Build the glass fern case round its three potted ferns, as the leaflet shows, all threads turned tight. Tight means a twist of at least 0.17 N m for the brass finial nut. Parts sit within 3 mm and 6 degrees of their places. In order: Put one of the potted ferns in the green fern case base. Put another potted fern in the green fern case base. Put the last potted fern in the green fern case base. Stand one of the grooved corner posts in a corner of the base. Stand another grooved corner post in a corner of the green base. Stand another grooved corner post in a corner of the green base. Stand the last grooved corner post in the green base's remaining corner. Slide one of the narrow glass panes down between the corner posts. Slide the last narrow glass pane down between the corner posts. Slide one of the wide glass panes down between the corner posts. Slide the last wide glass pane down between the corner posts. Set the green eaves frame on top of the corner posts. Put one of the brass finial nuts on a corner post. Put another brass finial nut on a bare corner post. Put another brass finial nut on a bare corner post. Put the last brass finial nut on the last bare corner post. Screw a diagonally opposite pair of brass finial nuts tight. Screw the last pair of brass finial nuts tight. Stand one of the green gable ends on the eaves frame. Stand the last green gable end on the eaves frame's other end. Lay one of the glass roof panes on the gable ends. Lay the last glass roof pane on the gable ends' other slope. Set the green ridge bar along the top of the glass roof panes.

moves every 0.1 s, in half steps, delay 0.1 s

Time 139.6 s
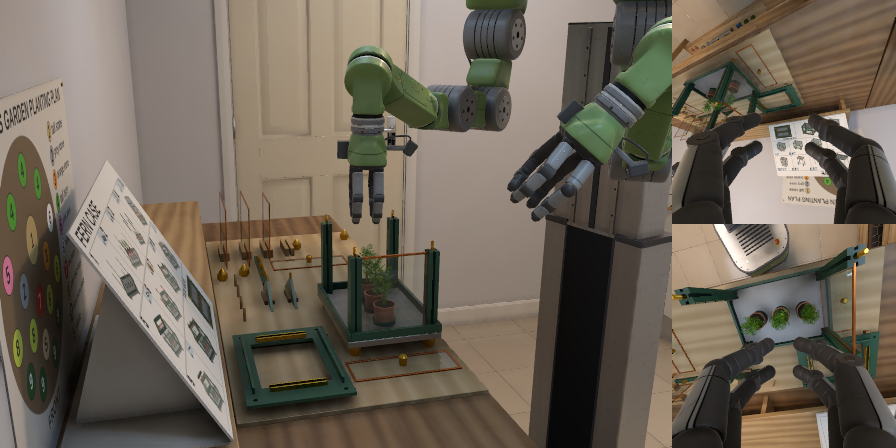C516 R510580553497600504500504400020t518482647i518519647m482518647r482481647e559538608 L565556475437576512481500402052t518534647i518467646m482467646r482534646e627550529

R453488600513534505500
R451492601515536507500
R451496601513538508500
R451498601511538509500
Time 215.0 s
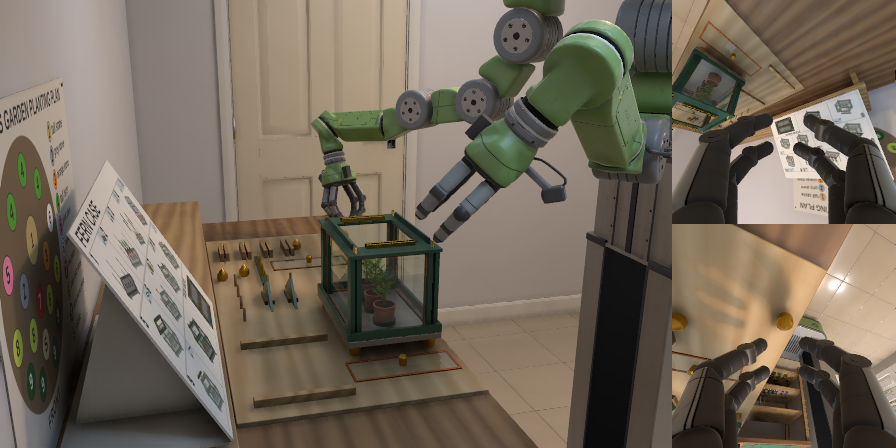C516 R507621689520594472581500558035t518474646i518525647m482525647r482475646e552544657 L532558457442577529456500410024t518524645i518484644m482484644r482515644e609543496

Lt500501501i500490502m500490502r500510502
L503498498i500492502m500493502
hold
Lr500504501
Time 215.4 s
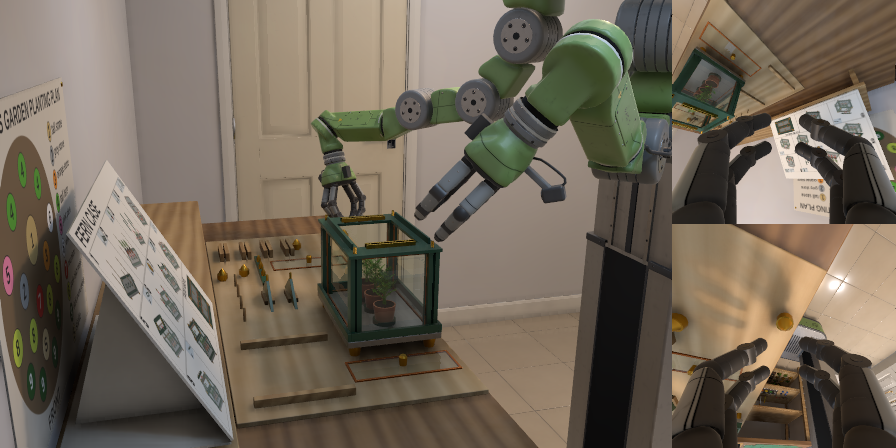C516 R507621689520594472581500558035t518474646i518525647m482525647r482475646e552544657 L532558457443577528456500410033t518525646i518476646m482476647r482524646e609543496

Li500499500
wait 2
R503520500500512500500 L502504499
R503538500500524500500
R503542498500518500500
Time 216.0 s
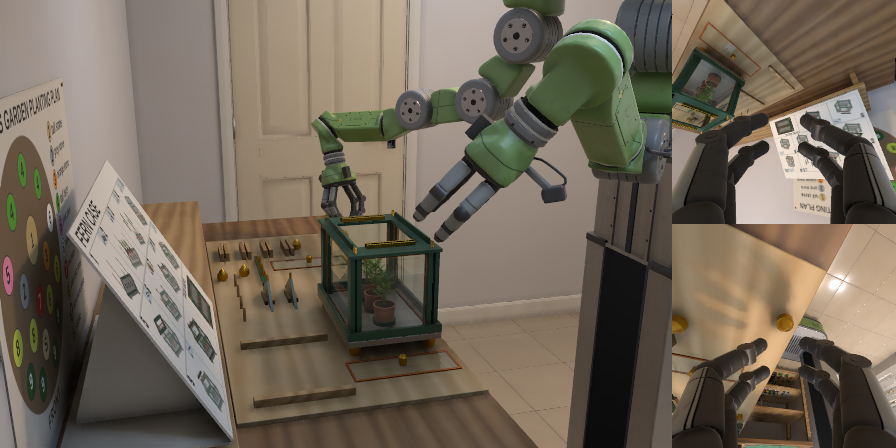C516 R507624689519594471585500553035t518474646i518525647m482525647r482475646e552547658 L532559457443577528456500410034t518525646i518475647m482475647r482525647e609544496

R502538499501508502500
R503532500 L504500499
R503520500
R503510498
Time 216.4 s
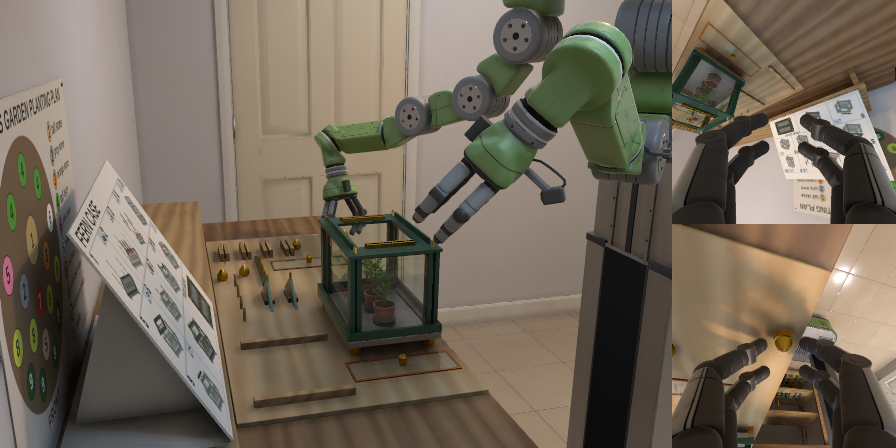C516 R507632689517594470588500548035t518474646i518525647m482525647r482475646e551549659 L532559457443577528456500410034t518525646i518475647m482475647r482525647e609544496

hold
hold
hold
Rt500502500i500498500m500497500r500503500
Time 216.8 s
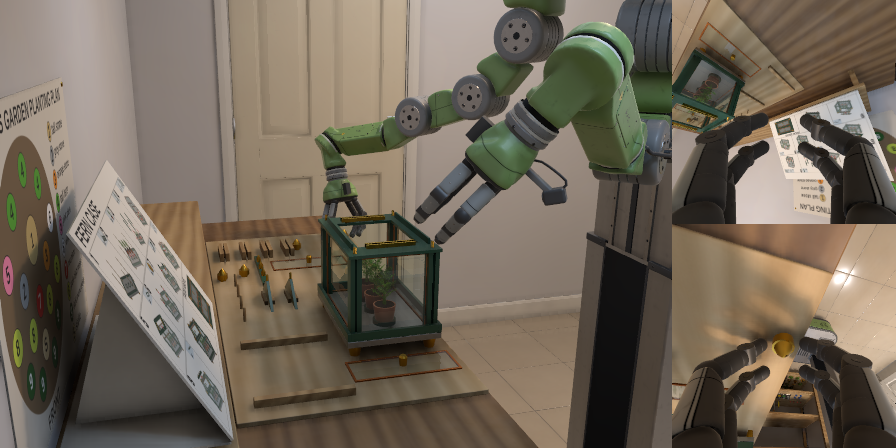C516 R507633689517594471588500548035t518474646i518525646m482525647r482475646e552549659 L532559457443577528456500410034t518525646i518475647m482475647r482525647e609544496

Rt500508500i500492500m500492500r500508500
Rt500511500i500488500m500488500r500512500
Rt500505500i500494500m500496500r500504500
Rt500512495i500482493m500482493r500518493
Rt500522488i500467482m500468482r500531482
